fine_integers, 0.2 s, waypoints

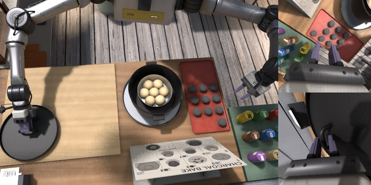R 683 -497 60, 77 13 -62, -61 -11 -78, 24. L 487 454 242, 23 -33 -91, -82 -58 0, 28. Base. Camera 859 -19 1075, -37 3 -93, -7 100 6
68340,-49660,6011,-17969,15149,-7350,2416,48728,45423,24243,25728,-13322,5453,2804,0,0,0

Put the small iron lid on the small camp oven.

69636,-49422,5158,-17953,15145,-7371,2416,48733,45424,24260,25724,-13322,5458,2804,-9,-2,0
